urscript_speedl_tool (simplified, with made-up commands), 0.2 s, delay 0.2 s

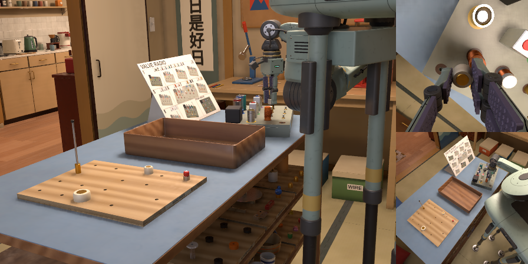R 256 305 1617, 0 100 -1, -30 1 96, 24. Base. Camera 439, -1 25 97, 100 4 0

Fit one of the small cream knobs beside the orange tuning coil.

speedl(in_tool([-0.066, 0.021, 0.081, -0.01, 0.01, 0.01]), a=5)
rq_move(255)
set_base([0.000, 0.000, 0.00])
